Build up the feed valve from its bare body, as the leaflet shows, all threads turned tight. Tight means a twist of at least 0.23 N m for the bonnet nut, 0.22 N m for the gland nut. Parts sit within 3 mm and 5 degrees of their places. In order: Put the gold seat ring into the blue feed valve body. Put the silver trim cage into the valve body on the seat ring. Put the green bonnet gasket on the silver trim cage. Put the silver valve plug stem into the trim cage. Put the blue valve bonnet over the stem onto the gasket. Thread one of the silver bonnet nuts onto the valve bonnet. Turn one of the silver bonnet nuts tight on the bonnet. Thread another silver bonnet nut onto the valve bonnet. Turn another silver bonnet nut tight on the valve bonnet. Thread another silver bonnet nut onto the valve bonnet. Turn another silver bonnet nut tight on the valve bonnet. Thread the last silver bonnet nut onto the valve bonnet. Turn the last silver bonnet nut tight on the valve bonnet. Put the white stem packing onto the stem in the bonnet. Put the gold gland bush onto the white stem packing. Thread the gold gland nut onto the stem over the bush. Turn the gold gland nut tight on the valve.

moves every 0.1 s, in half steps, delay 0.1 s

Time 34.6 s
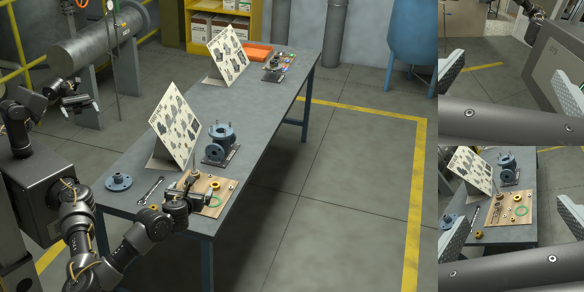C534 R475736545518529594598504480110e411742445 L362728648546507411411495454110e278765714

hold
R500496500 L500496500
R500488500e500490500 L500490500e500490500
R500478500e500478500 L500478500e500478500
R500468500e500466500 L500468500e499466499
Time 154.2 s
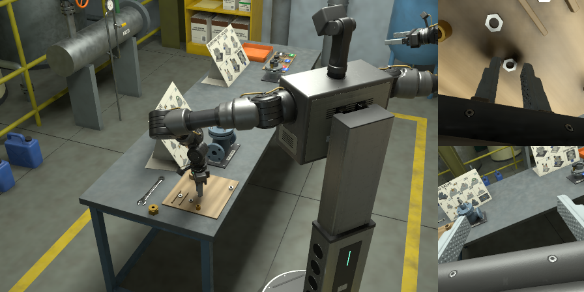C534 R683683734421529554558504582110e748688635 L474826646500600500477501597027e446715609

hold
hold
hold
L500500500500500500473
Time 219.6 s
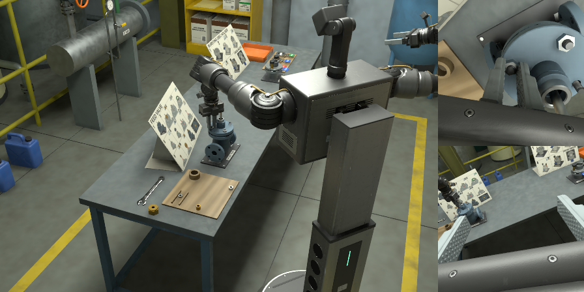C534 R683683734421529554558505582110e748689636 L488789725500600500593500536016e483689670

L501500499500620500500e497504500
L501500499500618500500e499504499
L501500499500620500500e499500501
L501500499500620500500e501496501
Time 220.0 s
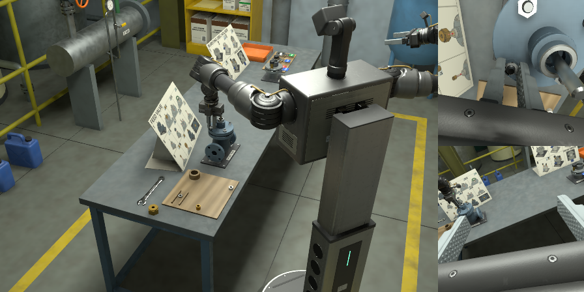C534 R683683734421529554558505582110e748689636 L488789725500600500588500452016e483690670

Re500496497 L501500499500622500500e500500500
L501500499500594500500
L501500499500548500500
hold
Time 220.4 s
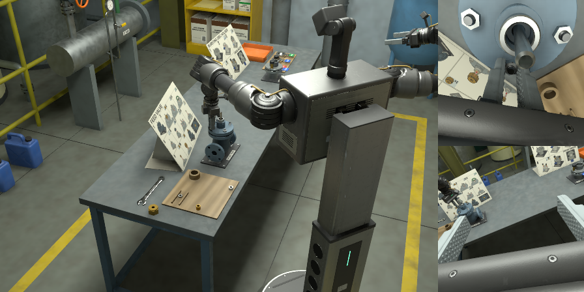C534 R683683734421529554558505582110e748688636 L488789725500600500526500404016e483689670

hold
hold
L501500499500498500510
L501500499500498500508
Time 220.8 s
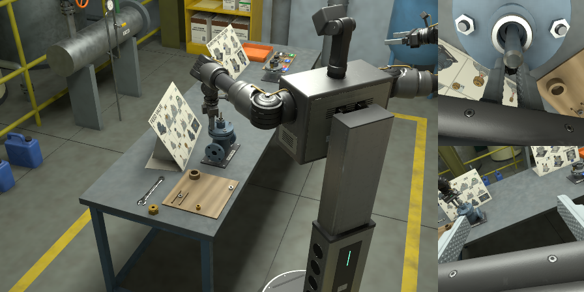C534 R683683734421529554558505582110e748688635 L488789725500600500520500402016e484689670

hold
hold
L497500500500474500500
L497500500500428500500
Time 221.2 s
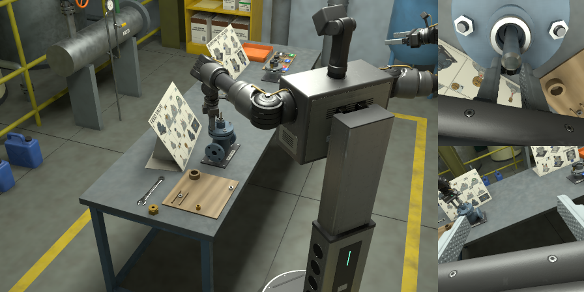C534 R683683734421529554558505582110e748688635 L488789725500600500522500402024e484689670

L499500499500394500500
L500500500500382500500
L500500500500380500500
L500500500500380500500
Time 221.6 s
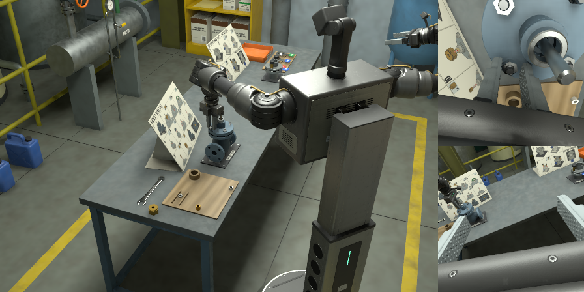C534 R683683734421529554558504582110e748688635 L488789725500600500583500445024e482693669

L500500500500382500500
L500500500500380500500e499510499
L499500499500380500500e499500501
L500498500500380500500e500494503
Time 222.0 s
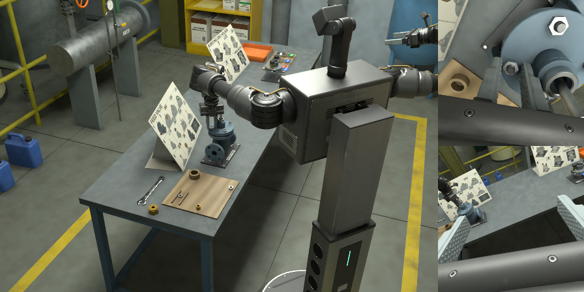C534 R683683734421529554558505582110e748688635 L488789725500600500596500528024e481698668

L500498500500380500500e500496503
L500498500500382500500
L500500500500382500500e500502503
L499502499500380500500e500496503
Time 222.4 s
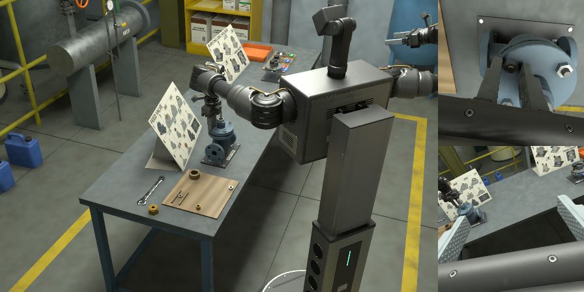C534 R683683734421529554558505582110e748688635 L488789725500600500541500591024e481697668

L500500500500380500500e502496504
L501500499500380500500e500502503
L500500500500378500500e502500504
L500500500500380500500e501500501
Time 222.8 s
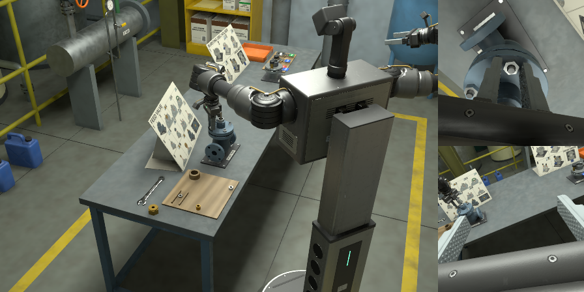C534 R683683734421529554558504582110e748688636 L488789725500600500456500590024e481697668

L500498500500380500500e501498501
L501500499500380500500e500502500
L500500500500380500500e501504499
L500500500500380500500e501504499
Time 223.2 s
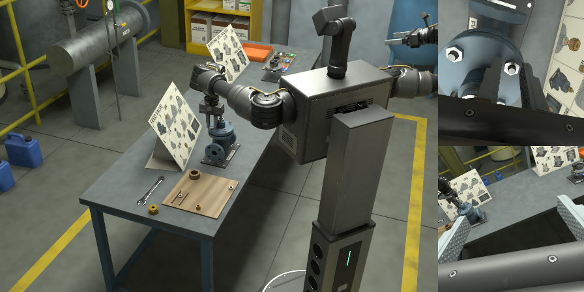C534 R683683734421529554558504582110e748688636 L488789725500600500403500525024e481697668

L500500500500380500500e501502499
L500500500500380500500
L500500500501406499500
L499500499500452500500
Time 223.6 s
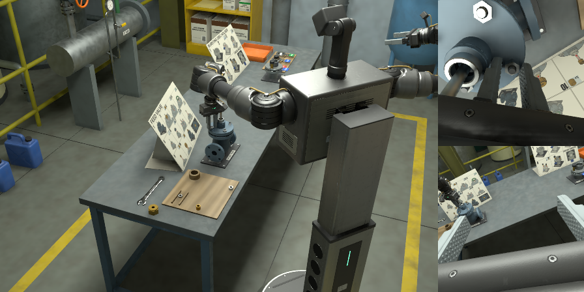C534 R683683734421529554558505582110e748689636 L488789725500600500418500442024e482699668

L499500499
hold
hold
L500500500500500500476
hold
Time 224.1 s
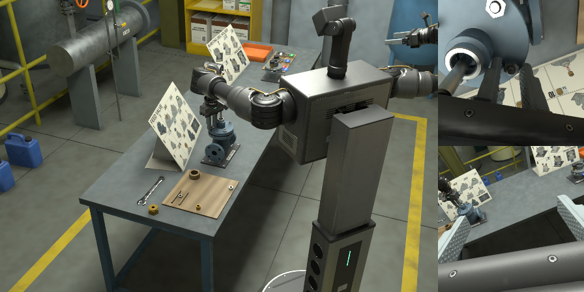C534 R683683734421529554558505582110e748689636 L488789725500600500426500433024e481700668

hold
hold
L500500500501526499500
L500500500501574499500e497480503
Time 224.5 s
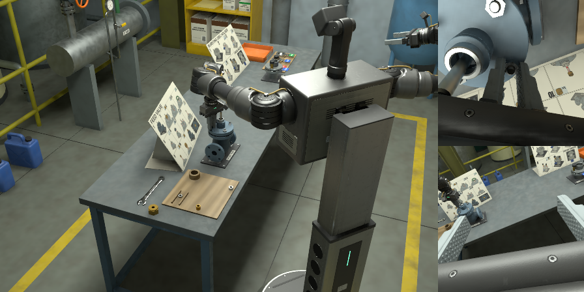C534 R683683734421529554558504582110e748689636 L488789725500600500424500434016e482700668

L500500500500606500500
L501500499500616500500
L501500499500618500500
L501500499500620500500e505472507
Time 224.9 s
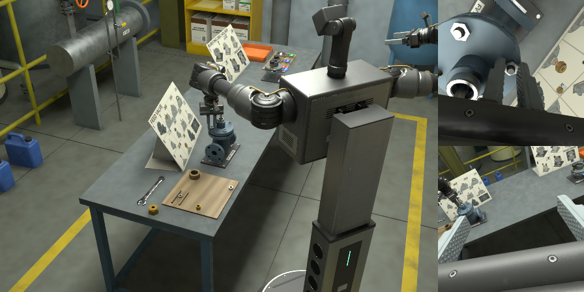C534 R683683734421529554558505582110e748688635 L488789725500600500400500504016e482696668

L501500499500620500500
L501500499500618500500
L501500499500618500500
L501500499500620500500e501492501
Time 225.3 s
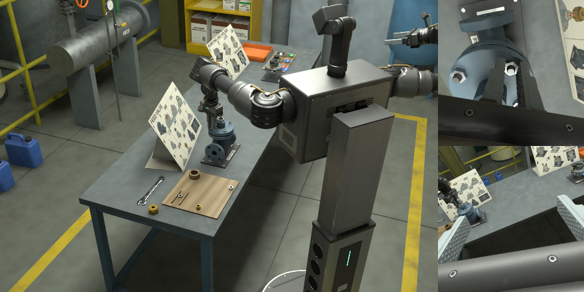C534 R683683734421529554558504582110e748688635 L488789725500600500439500579016e483691669

L501500499500618500500e497504500
L501500499500620500500e499506499
L501500499500618500500e500504500
L501500499500618500500
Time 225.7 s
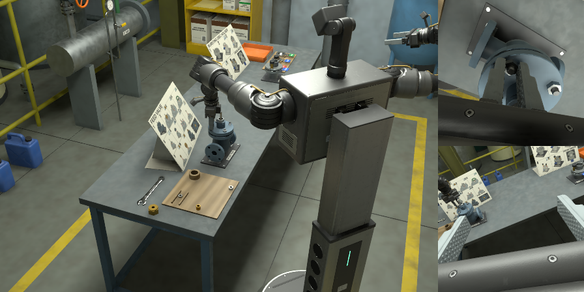C534 R683683734421529554558505582110e748688636 L488789725500600500522500598016e483690670

L501500499500618500500e501496501
L501500499500618500500e497504500
L501500499500620500500e499504499
L501500499500620500500e497504500
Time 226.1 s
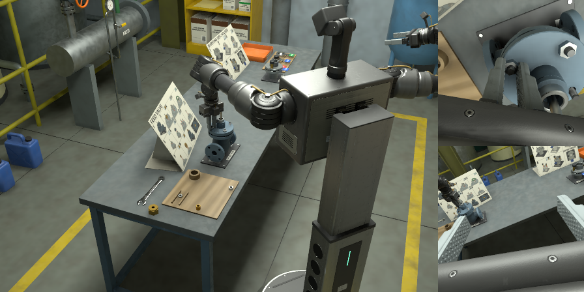C534 R683683734421529554558505582110e748689636 L488789725500600500588500547016e483690670

L501500499500620500500
L501500499500620500500e499498501
L501500499500618500500e497502500
L501500499500620500500e496506499
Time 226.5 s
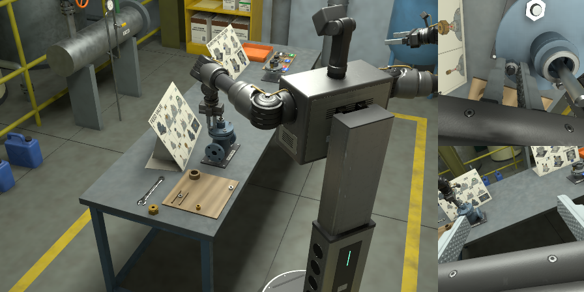C534 R683683734421529554558505582110e748688636 L488789725500600500593500463016e484689670

L501500499500620500500e497504500
L501500499500620500500e503498500
L501500499500594500500e499504499
L501500499500550500500
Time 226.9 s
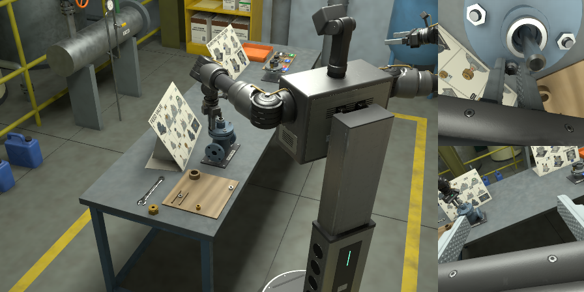C534 R683683734421529554558505582110e748688635 L488789725500600500534500406016e483690670

hold
hold
hold
L500500497500504500510
L500500497500504500507
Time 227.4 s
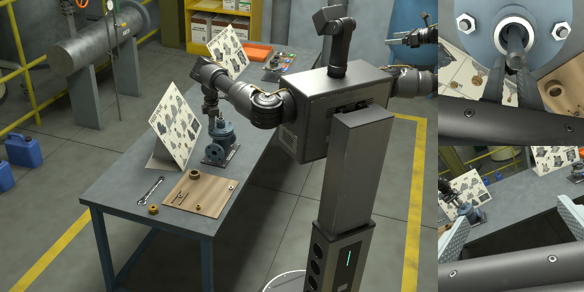C534 R683683734421529554558505582110e748688635 L488789725500600500523500403016e483690670

hold
hold
hold
hold
hold
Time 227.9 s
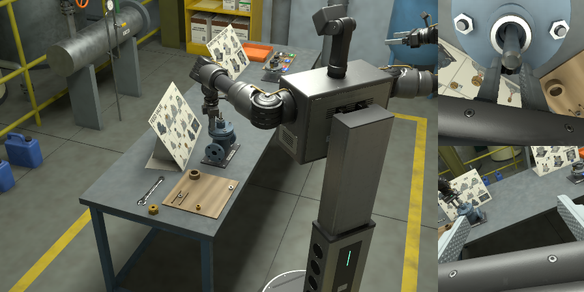C534 R683683734421529554558505582110e748688635 L488789724500600500522500402023e483690669

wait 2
L499478499
L497460492500494503500
L483466461502476507500
L467488428506456511500
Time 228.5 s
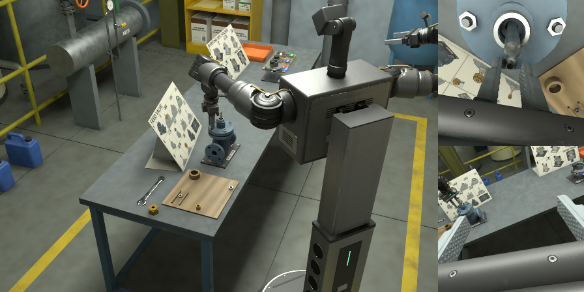C534 R683683734421529554558505582110e748688636 L488785724499600501523501403023e482687668

L456504405511440515500
L453514399517428517503
L451520398521418519500
L454524401527412518504e445520435
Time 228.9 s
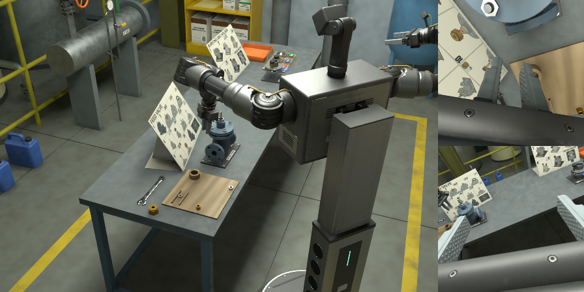C534 R683682734421529554557504582110e748688636 L480784706488599506559512420023e466686655

L457524403531412517500e455520442
L457526403535410515500
L458528409539412513500
L456530411543414512500
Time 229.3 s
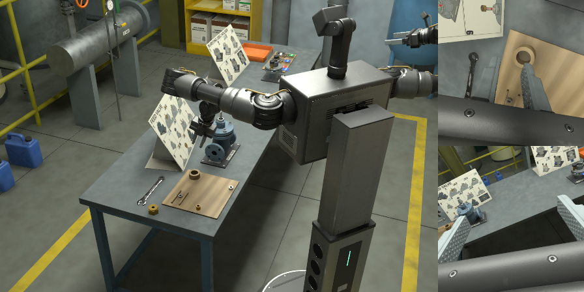C534 R683683734421529554557505582110e748689636 L470789686469594513591533476027e455691641

L455534409549416511500
L458538409552420511500
L459544408556422509500e490558472
L459548410558426506500e495564472
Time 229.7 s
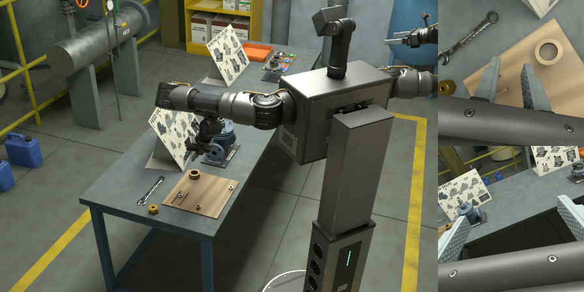C534 R683682734421529554557504582110e748689636 L461797666451585520582537543027e451700632

L462556416555436504500e499570467
L466560427548448503500
L474558448538460502500
L485548471527474503500
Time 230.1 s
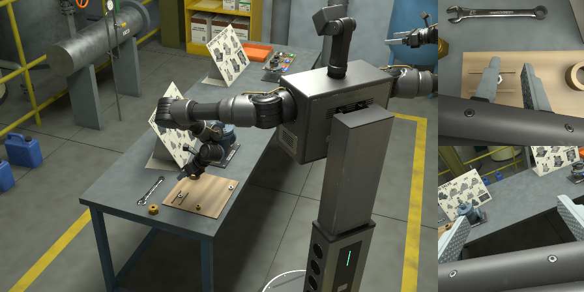C534 R683683734421529554558505582110e748688636 L454808649438574526550513586027e450714625

L493532486516484500500e501528477
L498520496508492499500e497512482
Le498502490
hold
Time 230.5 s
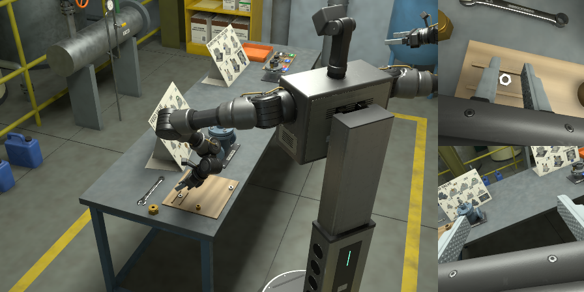C534 R683683734421529554558505582110e748688636 L451816645434570527538500593027e451721620

L500500500
L500500500500500500500
hold
hold
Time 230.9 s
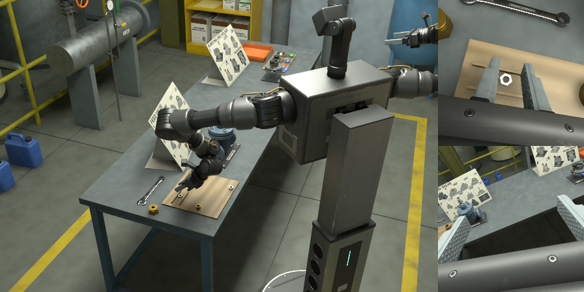C534 R683683734421529554558504582110e748689636 L451816645434570527538500593027e450721620

L501526499
L504550498e515506532
L503548500e514510523
L501536499e509510511
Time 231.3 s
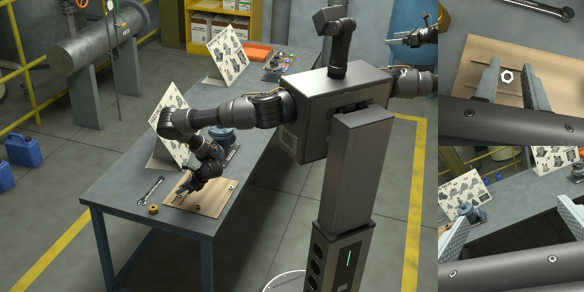C534 R683682734421529554558504582110e748688636 L452821645433569527537500593027e452722623

L501520499e505504507
hold
hold
hold
